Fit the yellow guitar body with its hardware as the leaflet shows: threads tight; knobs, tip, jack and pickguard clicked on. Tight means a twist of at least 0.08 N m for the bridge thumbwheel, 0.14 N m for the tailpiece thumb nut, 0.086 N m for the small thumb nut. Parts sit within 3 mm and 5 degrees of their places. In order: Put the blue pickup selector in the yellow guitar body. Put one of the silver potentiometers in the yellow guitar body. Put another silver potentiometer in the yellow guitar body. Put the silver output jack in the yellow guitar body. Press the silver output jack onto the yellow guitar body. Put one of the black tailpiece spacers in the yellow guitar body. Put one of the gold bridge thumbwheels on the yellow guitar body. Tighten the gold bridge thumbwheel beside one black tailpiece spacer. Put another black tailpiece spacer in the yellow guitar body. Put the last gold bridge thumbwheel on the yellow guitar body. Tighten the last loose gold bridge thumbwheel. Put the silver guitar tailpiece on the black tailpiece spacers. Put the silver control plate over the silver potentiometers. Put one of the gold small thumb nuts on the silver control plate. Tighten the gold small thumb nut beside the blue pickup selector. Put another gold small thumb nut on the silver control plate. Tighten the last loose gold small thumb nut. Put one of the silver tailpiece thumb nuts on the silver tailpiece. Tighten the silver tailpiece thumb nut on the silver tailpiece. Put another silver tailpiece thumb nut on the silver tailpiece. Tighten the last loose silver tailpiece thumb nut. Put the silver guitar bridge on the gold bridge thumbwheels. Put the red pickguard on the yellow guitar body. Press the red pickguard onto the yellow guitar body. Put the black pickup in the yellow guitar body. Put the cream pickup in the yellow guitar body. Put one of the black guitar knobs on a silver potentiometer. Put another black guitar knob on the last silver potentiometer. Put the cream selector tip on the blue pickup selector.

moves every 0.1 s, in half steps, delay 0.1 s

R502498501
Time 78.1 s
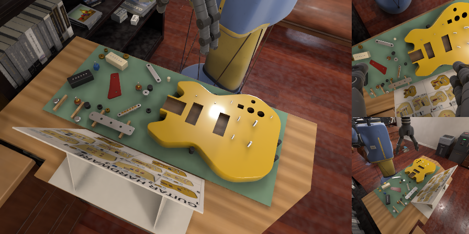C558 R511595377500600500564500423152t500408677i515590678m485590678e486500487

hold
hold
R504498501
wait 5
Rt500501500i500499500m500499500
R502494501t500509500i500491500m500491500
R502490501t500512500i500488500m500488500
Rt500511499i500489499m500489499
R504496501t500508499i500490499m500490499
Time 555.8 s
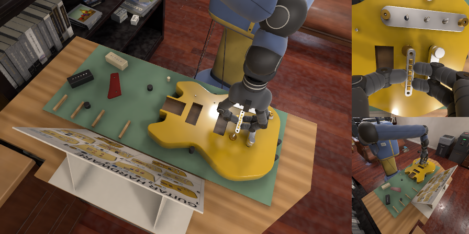C558 R561657344510599494593489464008t500483658i515514660m485513660e481559430

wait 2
R502498501
R500500500
R502500501500502500500
R502498501
hold
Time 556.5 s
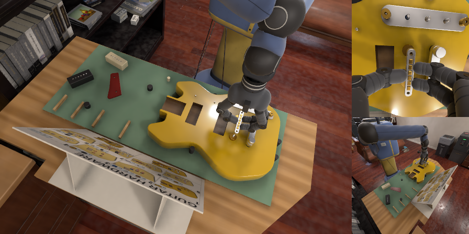C558 R560658344510599494592488464008t500483658i515514660m485513660e481559430

hold
R500500500500498500500e504494501
R498502499e508484503
R498500499500498500500e508482503
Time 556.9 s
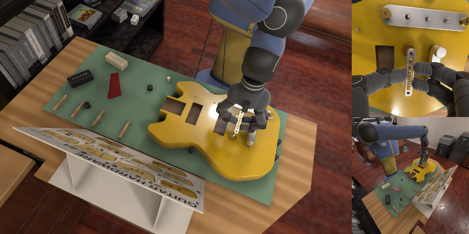C558 R560658343510599494593488464008t500483658i515514660m485513660e481559430

R502498501e508482503
R502500501e508484503
R502504501e510484501
R502504501e508486501
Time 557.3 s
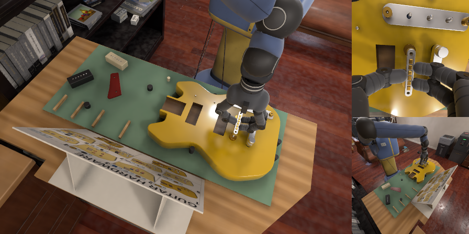C558 R560658343510599494593488464008t500483658i515514660m485513660e482554431

R504506501e508488501
R504508501
R504508501
R502508501
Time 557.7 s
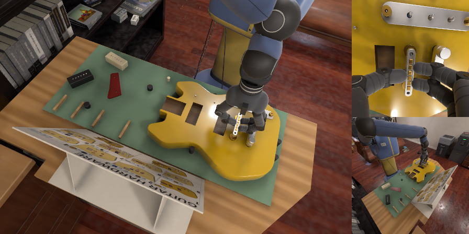C558 R560660343511599494593488464008t500483658i515514660m485513660e484551432

R502508501
R504508501
R504508501
hold
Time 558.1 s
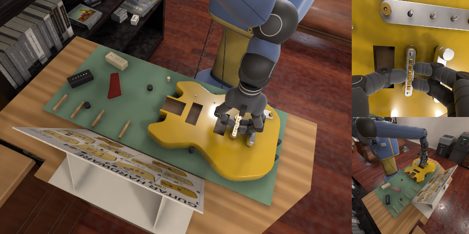C558 R560662343511599494593488464008t500483658i515514660m485513660e484552432

hold
hold
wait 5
R502498501t500504498i500496499m500496498
R502498501500498500500t500501500i500499500m500499500
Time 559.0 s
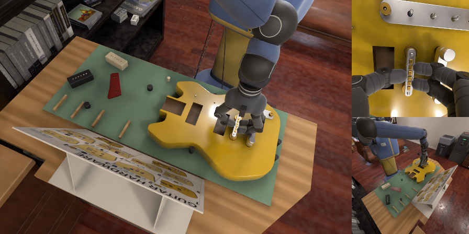C558 R560663343511599494593488464008t500483658i515514660m485513660e483553431

Rt500499500i500501500m500501500
R502496501499500502500t500497500i500502500m500502500
R504494501t500496499i500503499m500504499
R504488501500502500500t500494500i500507499m500507499
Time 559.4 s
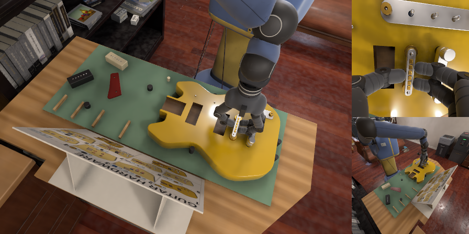C558 R560662343510599494593489465013t500480658i515516661m485515660e484553431

R504476501t500487501i500515500m500515500
R499466502500500500500i500514500m500514500
R481466510499496502500t500492501
R459474520499494502500m500504500
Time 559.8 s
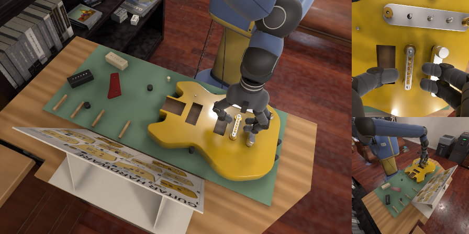C558 R559658344510599494593488465039t500468659i515530660m485530660e484550433

R429482532501490503500t500499500
R406490543501486503500t500500499e443484552
R391494551501484504500e436482562
R390496553501482504500e437486565
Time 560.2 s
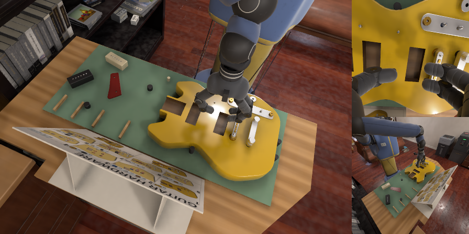C558 R543655351509599495596490473043t500466659i515532660m485532660e474547441

R388498552502482505500e439490565
R391498551502484505500e444492563
R391496551502484505500e447490566
R391496551502484505500e449492567
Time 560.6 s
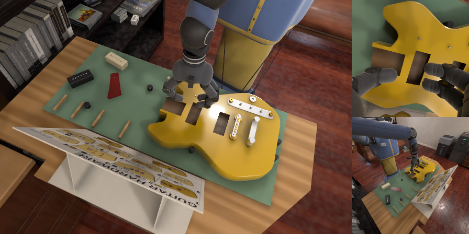C558 R519655362507600496599493485043t500467658i515532660m485532660e461544456

R391498551502484505500e453494566
R390498553502484505500e455496567
R390496553502484505500e458498566
R388496552502484505500e462496567
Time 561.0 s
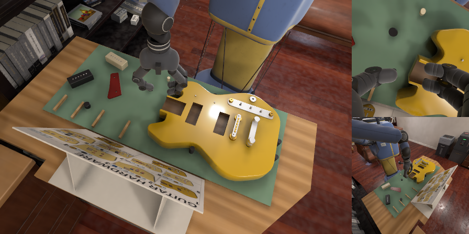C558 R495655373505600497600495497043t500467658i515532660m485532660e450542471

R391498551502484505500e467496565
R391498551502484505500e468500561
R394508549502484505500e467506556
R396524548502484505500e470514549
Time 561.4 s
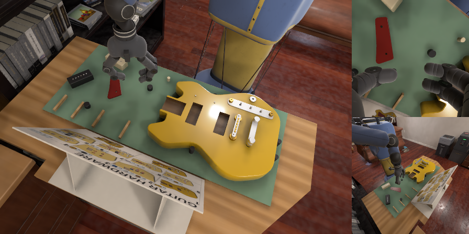C558 R471655384503600499600498509043t500467658i515532660m485532660e442541486

R423552537502484505500e474528527
R449574524501486504500e478536507
R480570510501490503500e484536492
R496550505e489530490
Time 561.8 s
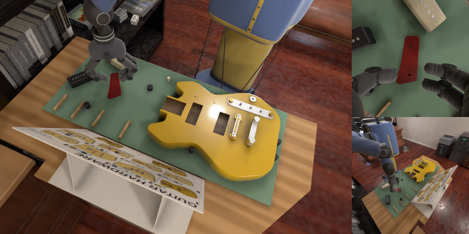C558 R455667391501600500598499520043t500467658i515532660m485532660e437545493

R504522501
R504504501499500502500
R504496501
hold
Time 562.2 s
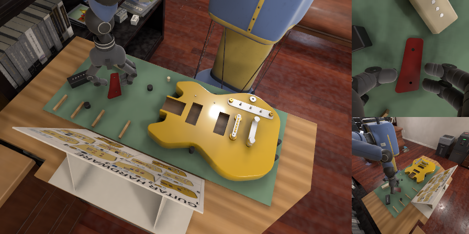C558 R455672391500600500598500521043t500467658i515532660m485532660e435549492

R502500501
R502502501
R504506501
R504508501
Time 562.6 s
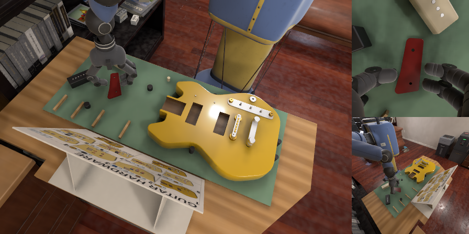C558 R455673391500600500598500521043t500467658i515532660m485532660e435549492

R504508501
R504508501
R504508501
R502510501
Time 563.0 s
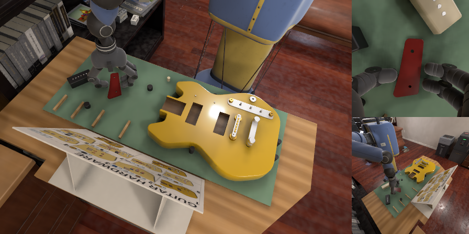C558 R455675391500600500598500521043t500467658i515532660m485532660e435550492

R502508501
R502506501
R502496501
R502496501i500500501m500501501
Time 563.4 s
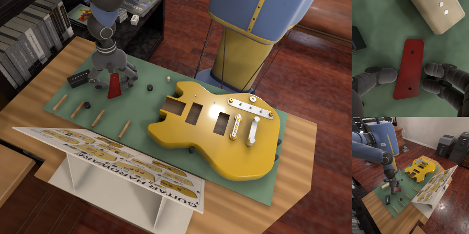C558 R455676391500600500598500521043t500466658i515532659m485531659e434551492

hold
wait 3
Rt500506500i500495500m500495500
hold
Ri500495500m500495500
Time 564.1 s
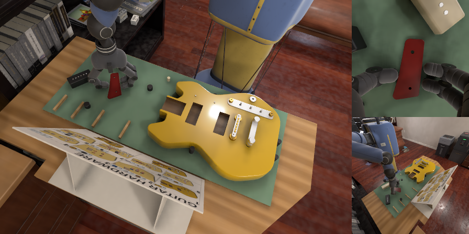C558 R455676391500600500598500521038t500470658i515530660m485530660e434551492

Rt500503500i500495500m500495500
Rt500499500i500499500m500499500
Rt500503498i500497498m500497498
Rt500506496i500495497m500495497
Rt500505497i500496498m500496498
Rt500506498i500495499m500495499
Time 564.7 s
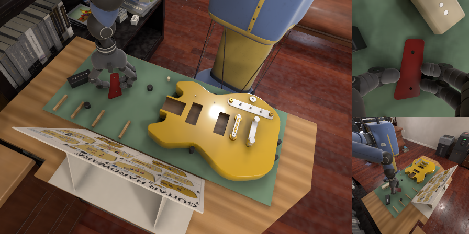C558 R455676391500600500598500521033t500471658i515526659m485527659e434551492

Rt500507498m500494499
R504494499i500494499
R503492499t500508496m500493498
R502486501t500509496i500493498m500492498
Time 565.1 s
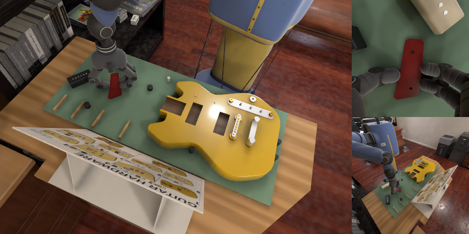C558 R455676391500600500598500521033t500471659i515526660m485527660e434551492

R502478501
R504474501t500510496i500492497m500492497
R504474501
R502482501
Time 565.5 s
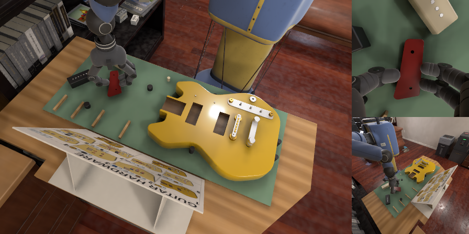C558 R455672391500600500598500521032t500471659i515526660m485526660e435550492

R503490499
hold
hold
R504476501500504500500
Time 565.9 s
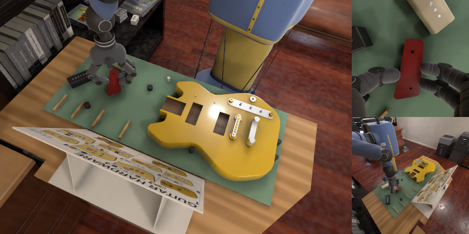C558 R455671391500600500598500521032t500471659i515526660m485526660e435549493

R511452500500512500500
R539438492500536500500e515476493
R569442484502562501500
R593458478502576501500
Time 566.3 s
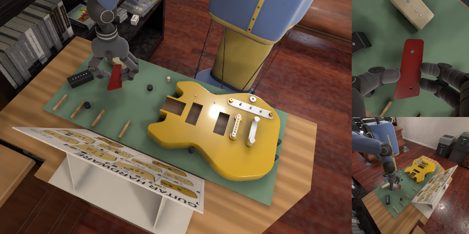C558 R460662390500600500600500503032t500471659i515526660m485526660e437545493

R605480478500578500500e517508451
R606494476500578500500e519510447
R606496476500578500500e522512444
R605498478500576500500e522518442
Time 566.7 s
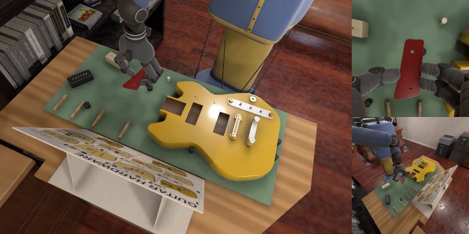C558 R481658385499600500586501448032t500471659i515526660m485526660e441544484

R608498476500578500500e525518441
R608498476501578498500e528518438
R608498476501578498500e531520437
R608496476498578499500e535518436
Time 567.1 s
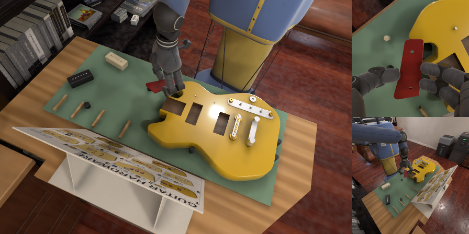C558 R503658380499600501545501410032t500471659i515526660m485526660e447547471

R610498475498580499500e538520433
R606500476500578500500e548504436
R602502476501574498500e566470445
R585506481500562500500e565458459
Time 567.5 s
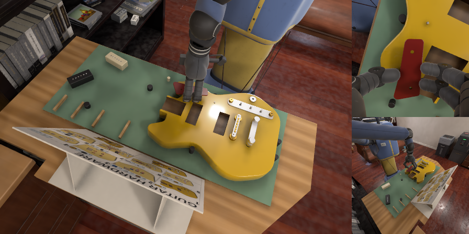C558 R525658375499600501489501401032t500471659i515526660m485526660e457548457

R559510489498544499500e540484472
R531512496498526499500e510510482
R511508500499512497500e498512493
Re496506499
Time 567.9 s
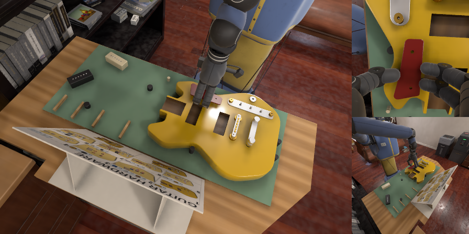C558 R536661373499600501461501408032t500471659i515526660m485526660e467544450

hold
R504496499
hold
hold
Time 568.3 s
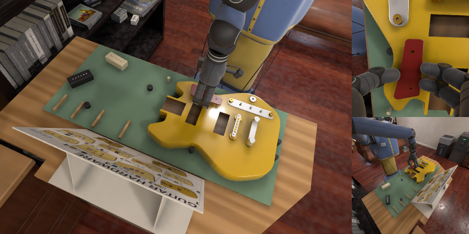C558 R536661372500600501461501408032t500471659i515526660m485526660e467544450

R500502500
R500506500
R501508498
R503506499
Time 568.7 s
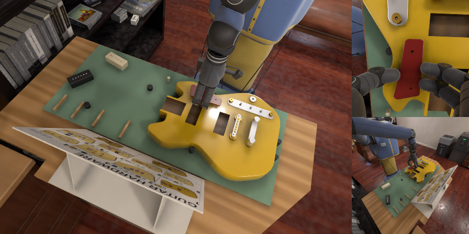C558 R536662372500600501461501408032t500471659i515526660m485526660e466544450

hold
R504500501
R502502501
R502504501
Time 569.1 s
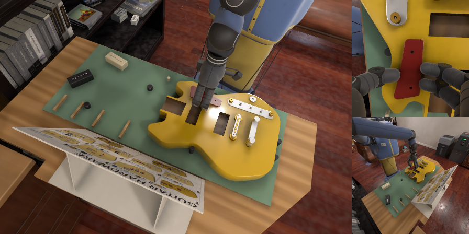C558 R536663372500600501461501408032t500471659i515526660m485526660e466545449

R502504501
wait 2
R504498501
hold
Rt500507497i500496498m500495498
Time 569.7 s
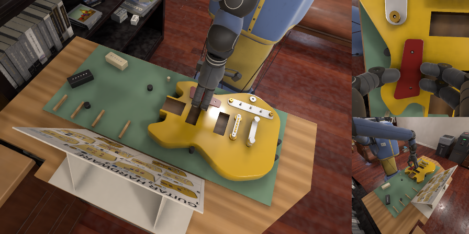C558 R536664372500600501461501408032t500471659i515526660m485526660e466546449

Rt500501500i500499500m500499500
R502496501500498500500t500499500i500501500m500501500
Rt500497500i500503500m500503500
R502486501500500500500t500496500i500504500m500504500
R504458499t500497500i500504500
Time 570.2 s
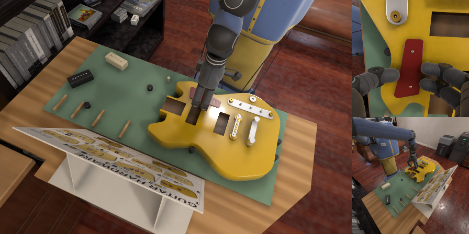C558 R536664372500600501461501408036t500469659i515527660m485528660e466546449

R504444499t500499500
R504460501
R503484497500496500500
R503496480500488500500t500501499
